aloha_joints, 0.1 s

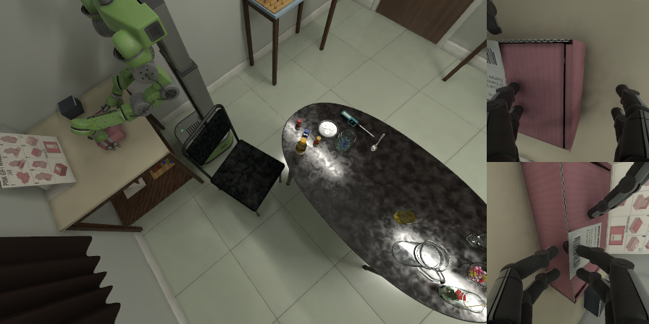R joints -40 -58 61 105 -10 -86 71, 428 -84 80, 76 -8 -65, 64 -7 76, 23, tips 19 -19 147, 18 19 146, -18 20 147, -18 -20 147. L joints -9 -14 85 35 62 -125 -32, 516 47 64, 3 -32 -95, 0 95 -32, 126, tips 19 74 147, 18 -74 147, -18 -74 147, -18 74 147. Torso joints 631. Base. Camera 97 1104 1092, -12 -34 -93, -78 61 -13
[-0.163, -0.239, 1.481, 0.606, 1.088, -2.186, -0.566, 1.00, 0.019, 0.074, 0.147, 0.018, -0.074, 0.147, -0.018, -0.074, 0.147, -0.018, 0.074, 0.147, -0.702, -1.008, 1.070, 1.826, -0.179, -1.499, 1.238, 0.18, 0.019, -0.019, 0.147, 0.018, 0.019, 0.146, -0.018, 0.020, 0.147, -0.018, -0.020, 0.147, 0.631, 0.000, 0.000, 0.000]

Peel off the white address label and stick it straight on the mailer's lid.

[-0.168, -0.236, 1.478, 0.604, 1.078, -2.186, -0.562, 1.00, 0.019, 0.074, 0.147, 0.018, -0.072, 0.147, -0.018, -0.072, 0.147, -0.018, 0.073, 0.147, -0.694, -1.013, 1.067, 1.832, -0.174, -1.486, 1.219, 0.17, 0.019, -0.019, 0.147, 0.018, 0.020, 0.147, -0.018, 0.020, 0.147, -0.018, -0.019, 0.147, 0.631, 0.000, 0.000, 0.000]
